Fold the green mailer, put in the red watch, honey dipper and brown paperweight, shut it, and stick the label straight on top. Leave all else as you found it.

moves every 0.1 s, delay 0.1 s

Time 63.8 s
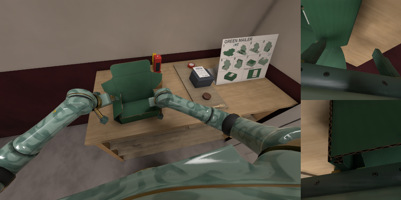C553 R509640353487585551403500476009e581599293 L449618335510581558407528477100e392590253 E485553

L518517505504501486500
L518511505502500492460
L516508504500500498482
L513508503498501505492
L507512501495500516500
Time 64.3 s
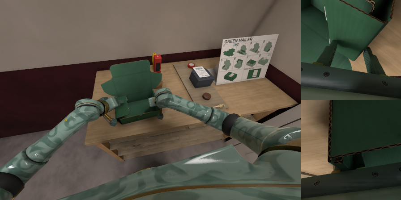C553 R509640353487585551403500475009e581599293 L459625338526573563415548479057e397596249 E485553

L502517500493500525496
L499519500493500527500
L497520499493500523496
L496520499494500518500
L495517499496500514500e512500509
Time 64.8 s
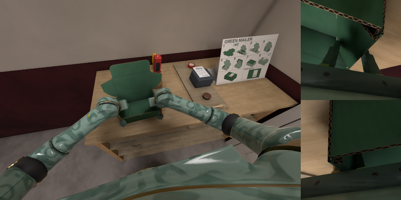C553 R509640353487585551403500475009e581599293 L461633338498583556404513477045e408598259 E485553

L494511498498500508500
L493504498499500503481
L492501497
L492499498500500500484
L492499499
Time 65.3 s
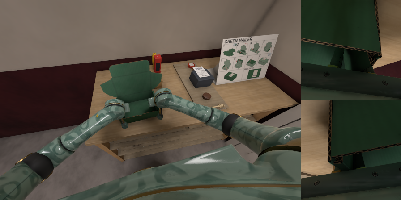C553 R508640352486585551403500475009e581599293 L458638337487584553403500477027e411598260 E485553

L495501500
L495506500
L495511500500499501497
L496510500
hold
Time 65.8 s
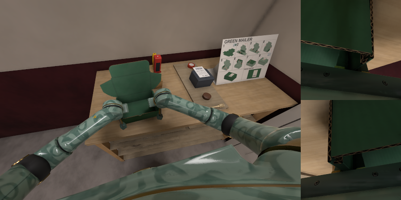C553 R508640353487585551403500475009e580599293 L457639337488584553403501476010e409598260 E485553

hold
L497508501
hold
L498510501
L500512502
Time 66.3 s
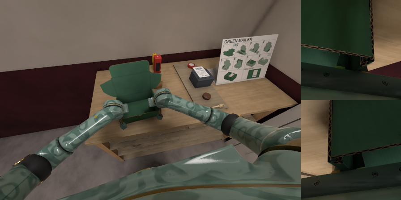C553 R508640353487585551403500475009e580599293 L457639337487584552403500476010e410598260 E485553

L500512502
R500501501500500500500 L500500501500500500500
hold
hold
hold
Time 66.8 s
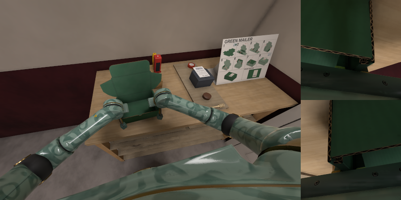C553 R508640352487585551403500475009e580599292 L457639337487585551403500476010e410598259 E485553

hold
hold
R500498500500500500508 L499497501501500501508
R500494500500500500523 L499494501502500501522
R500486500501500501500 L499487501
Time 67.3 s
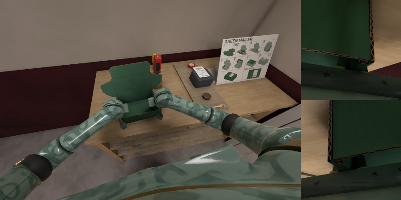C553 R508640352487585551403500475017e580599293 L457639337487585551403500476017e410598259 E485553

R500477499 L500479500502500501500
R501465499 L500467500
R503458498499500499500 L498460498499500500500e498493508
R512459491494500498500 L490461491495500499500
R523465483487500496503e509485512 L481467482491500498503
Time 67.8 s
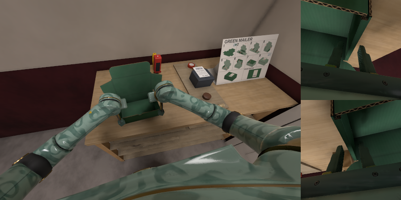C553 R509626352486585552403500475032e580597295 L456626337487584553403500476032e410597261 E485553

R533473475482500494500e518479514 L472476473487500496500
R539478471479499493511 L466482468484499495500
R542483473480494492500 L463485466482499495500
R542488479484488491525 L464485467482500496500e459470495
R541494486490480491500 L471488473485500497500
